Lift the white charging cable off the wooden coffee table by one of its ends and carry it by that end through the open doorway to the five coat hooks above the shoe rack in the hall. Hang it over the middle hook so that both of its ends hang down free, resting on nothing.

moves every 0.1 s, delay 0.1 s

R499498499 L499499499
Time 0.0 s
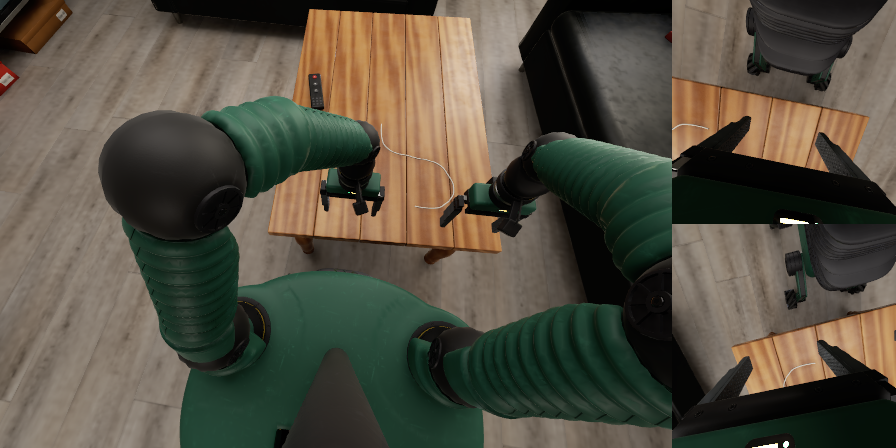C569 R578654306500600500401500511110e554540247 L508665321500600500401500511110e470547274 E507569

Le497500503
Le491501508
R500499500 Le487502511
Le486502512
Le486503513
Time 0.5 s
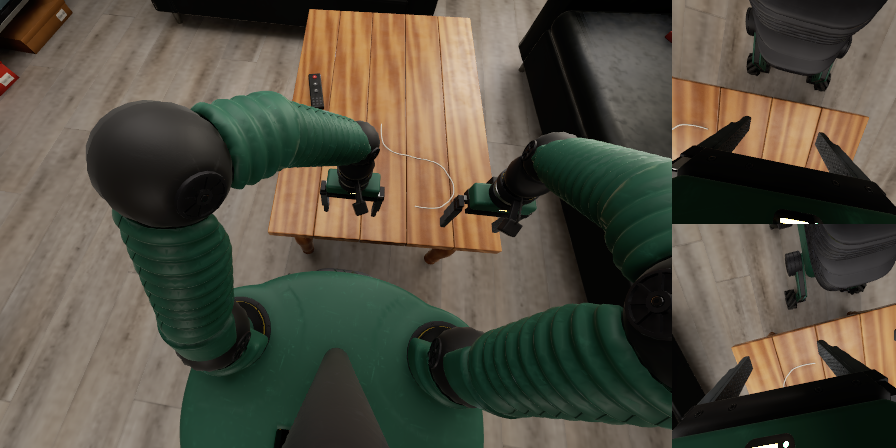C569 R578654306500600500401500511110e554540247 L508665321500600500401500511110e467547277 E507569

Le485504513
Le484505514
Le483506516
Le482507517
Le481509518
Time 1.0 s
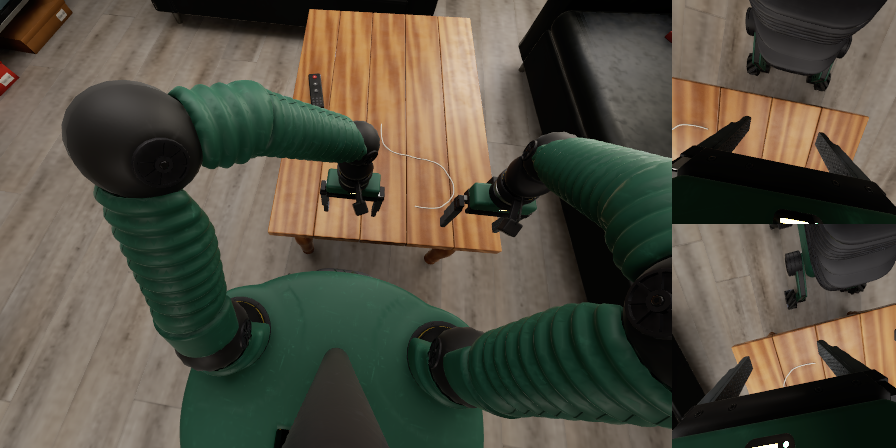C569 R578654306500600500401500511110e554540247 L508665321500600500401500511110e459549284 E507569

Le480512520
Le479514521
Le478517522
R500498499 L502499500500499500460e481519523
R507497499502500500500 L510502503500492500460e497516519
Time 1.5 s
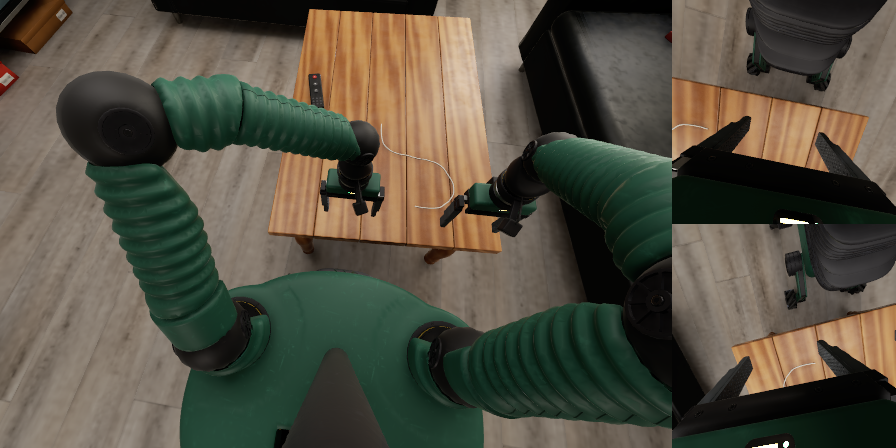C569 R578654306500600500401500511110e554540247 L509665321500600500401500511110e448555294 E507569

R517497498503500499500 L520506506500485500460e515512514
R528496498505500499500 L530509508500478500460e527511513
R535495498506500499500 L535510509501474500460e532512512
R540494497506500499500 L537510510501472499472
R542494497507500499500 L537510510501472499500
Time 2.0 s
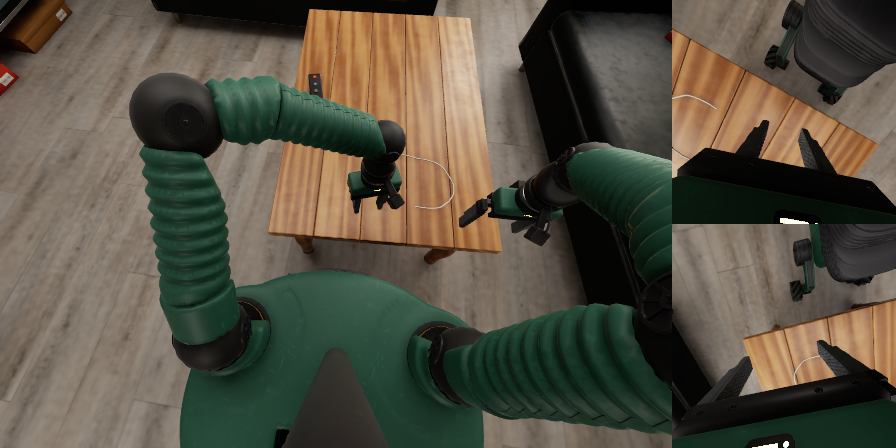C569 R593652306501600509401500511110e556540246 L524670325500600500405499470038e459565304 E507569

R543494497508500499500 L537510510501472499500
R543494497507501498500 L537510511501471499500
R543493497507501498500 L537510511501471499500
R542493497507500498500 L537511511501472499500e533524505
R542493497508500499500 L537511510500472499500
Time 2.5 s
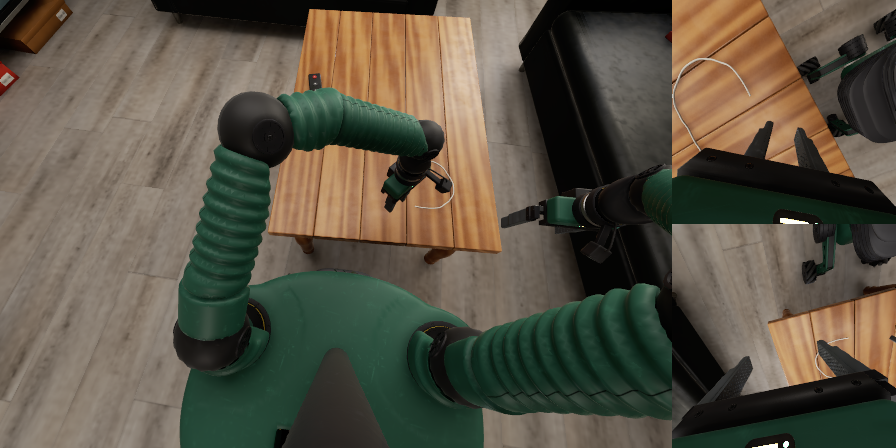C569 R614650305502598521401500511110e561541248 L542676331500600500429500430038e474572306 E507569

R541493497508500499500 L537510511500472499500
R538494498507500498500 L537510511501472499500
R532494498505500498500 L536510510501473500500
R524495498504500499500 L530507508501478499500e527529496
R516496498503500499500 L521505506501484499500e517524498
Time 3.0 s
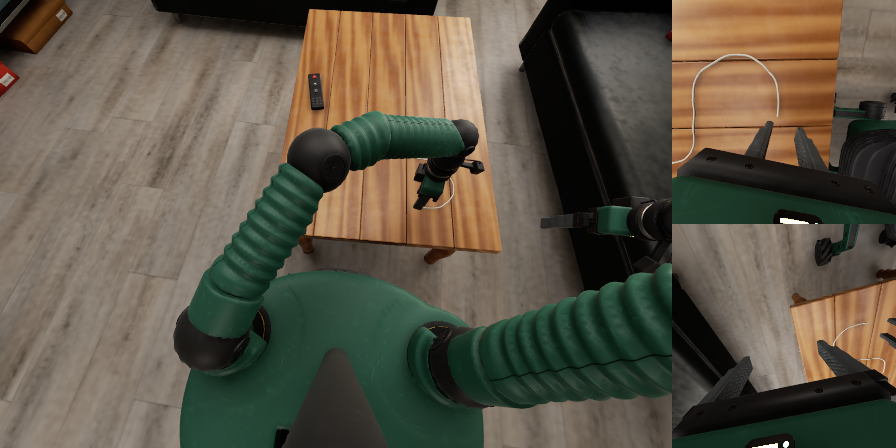C569 R635648304503594533401500511110e570544252 L562683337499600499475499403038e495591305 E507569

R507497499 L510502504501491499500e508514500
Le503505500
hold
hold
hold
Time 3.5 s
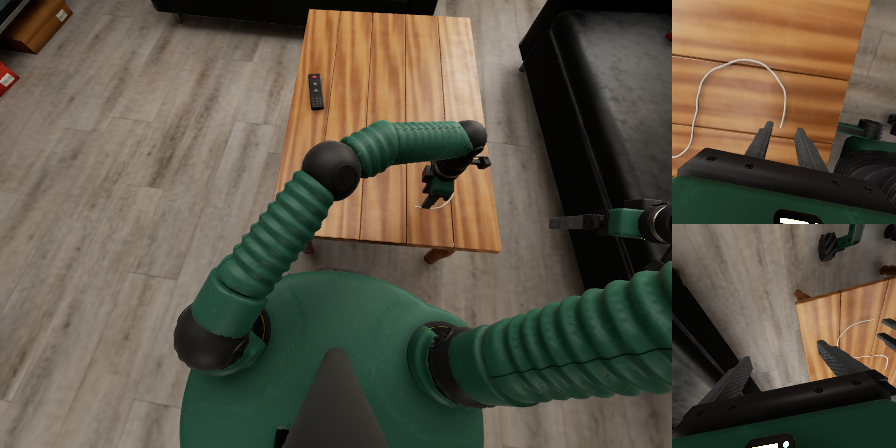C569 R637647304504594534401500511110e572545253 L565684338500600500483500401038e497594305 E507569

hold
hold
R498497499 L499497499
R498496499
L499497499
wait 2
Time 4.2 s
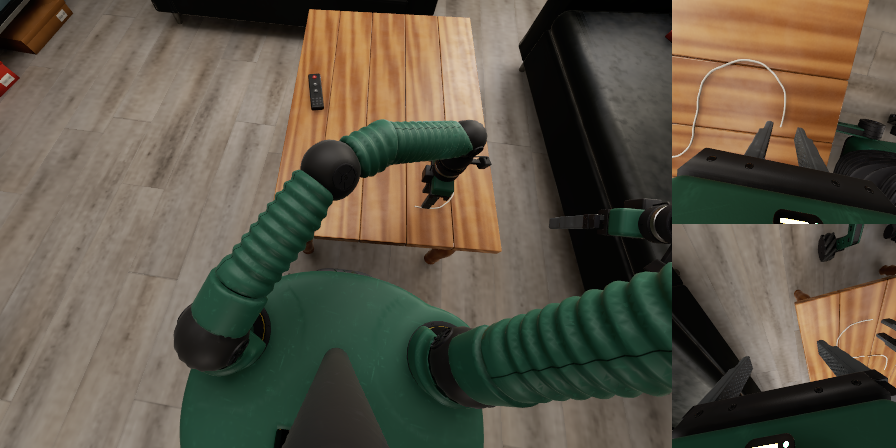C569 R637647304504594534401500511110e571544252 L565683338500600500483500401038e497594305 E507569

L500510500
L500521501e503517504
L500527502e502523506
L500525502501500500500e503521504
L500520500e504516502
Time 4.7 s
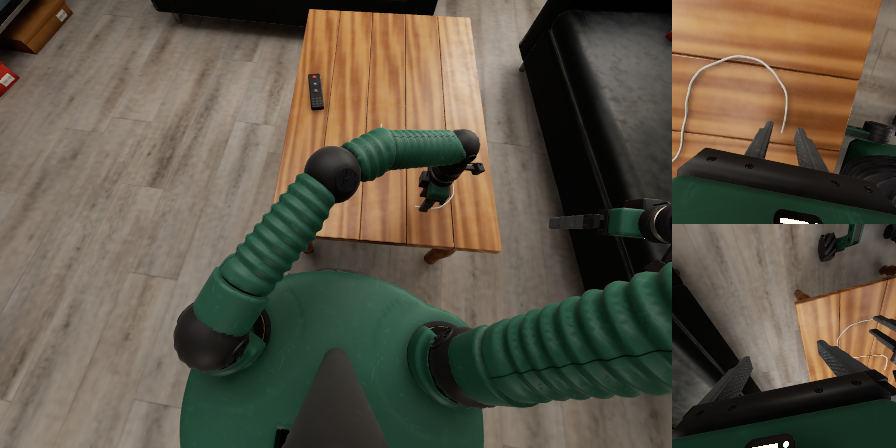C569 R637647304504594534401500511110e571544252 L565692339500600500483500401038e497599307 E507569

L500514499e502512502
L500510500
L499507500
L499503499
L499500499
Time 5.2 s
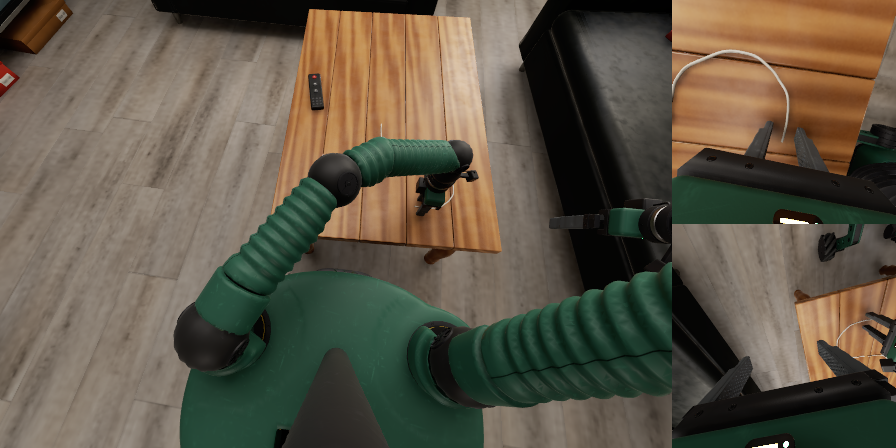C569 R637647304504594534401500511110e571544252 L565699339500600500483500401038e498605308 E507569

hold
hold
L499499499500500500462
hold
hold
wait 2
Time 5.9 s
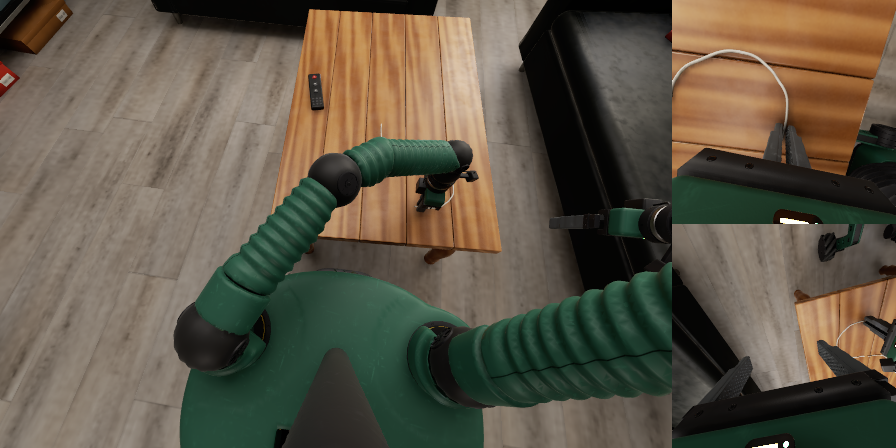C569 R637647304504594534401500511110e571544252 L565699339500600500483500401003e498605308 E507569

hold
hold
Le499505502
hold
L499497500e497507504
R496498501 L499486500e496497502
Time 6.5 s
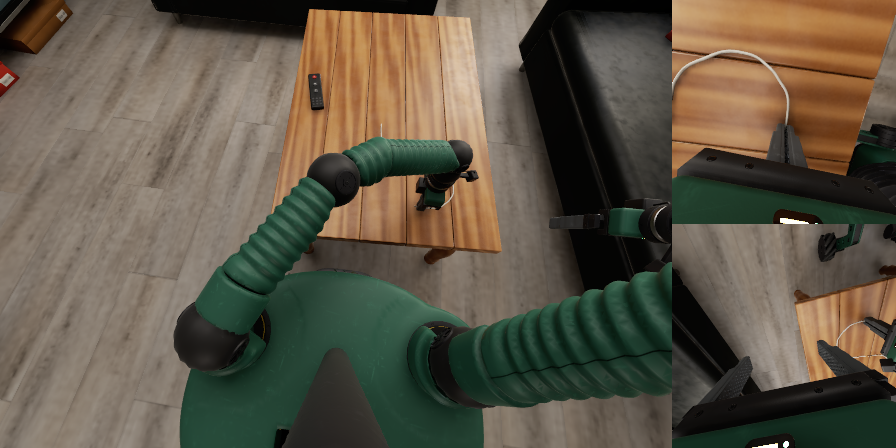C569 R637647304504594534401500511110e571544252 L565699339500600500483500401003e498606308 E507569

R492498504 L496473500500501500500e495484500
R487498505 L484465499501505502500e486474503
R485498507 L469463500501510504500
R481498510 L456462500502515505500
R479498511 L448462500502517507500
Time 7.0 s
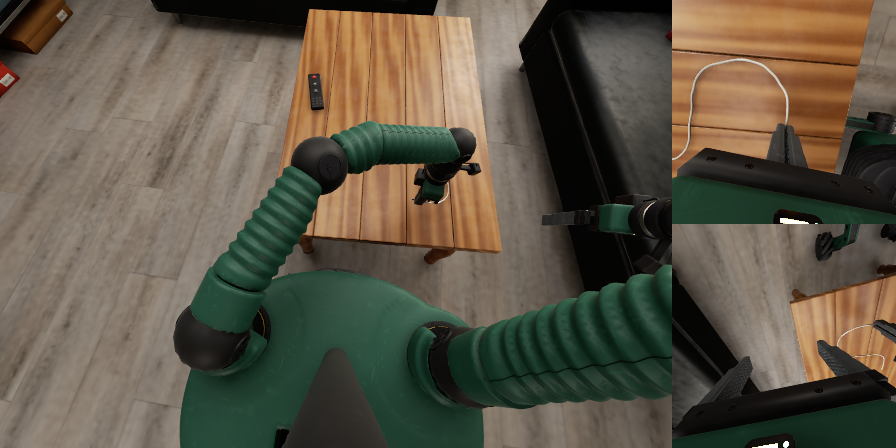C569 R632647306504594534401500511110e569543252 L559686339498600502475502403003e490596310 E507569

R476498512 L446461501502518508500e464463499
R476498512 L446461502502519508500e463466496
R475499512 L448459506503519508500e465466491
R475498513501500500500 L451456510505519509500e468467487
R475498513 L455454515507520509500
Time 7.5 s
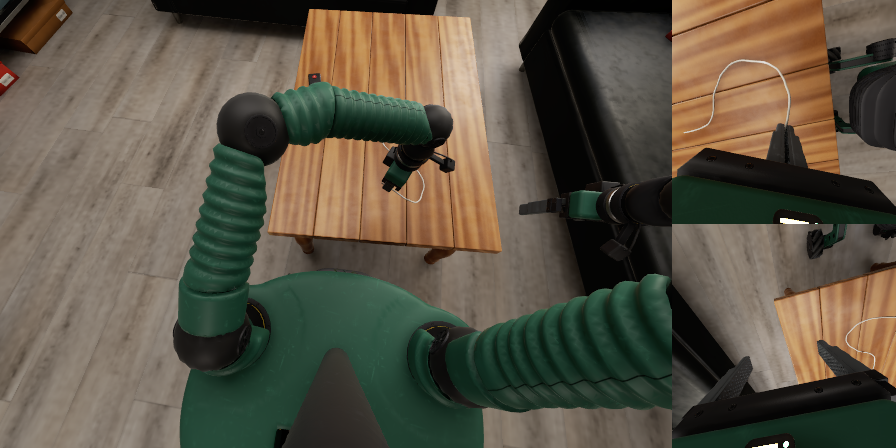C569 R620647312504594534401500511110e563542249 L532666340488599511445502417003e470574308 E507569

R475498513 L458452520509520509500
R475498513 L460450523510520509500
R475499513 L462449525510521509500e475474474
R475499513 L465449525510521509500e475477473
R475498513 L468447525511520509500e478478470
